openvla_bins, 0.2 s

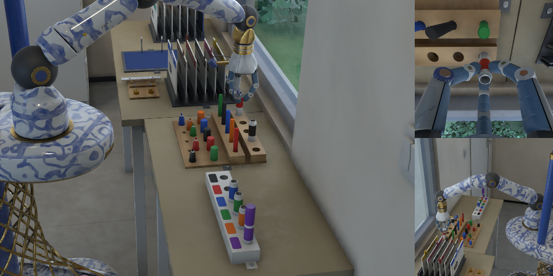R 100 -125 1817, -4 87 49, 34 -45 82, 15, tips 0 -14 146, 15 8 146, -13 8 146. Base. Camera 867, 3 -87 -49

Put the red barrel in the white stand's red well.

128 108 114 128 128 128 1 128 128 128 128 128 128 128 128 128 128 128 128
